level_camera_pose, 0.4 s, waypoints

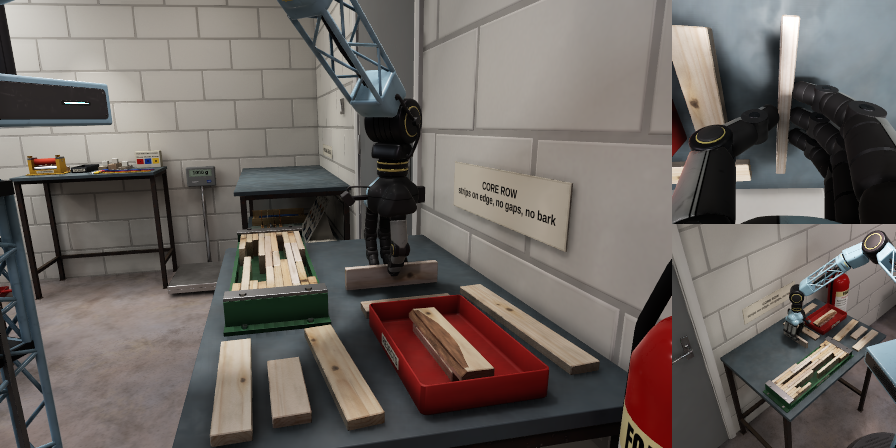R 104 277 851, -1 100 5, -18 -5 98, 10, tips 0 -17 175, 30 17 178, 0 16 178, -30 17 178. Camera 336, -1 22 97, 100 3 0
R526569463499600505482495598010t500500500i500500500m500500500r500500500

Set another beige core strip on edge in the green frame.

R522553463499600505494495600000t500512495i500494498m500491497r500494498
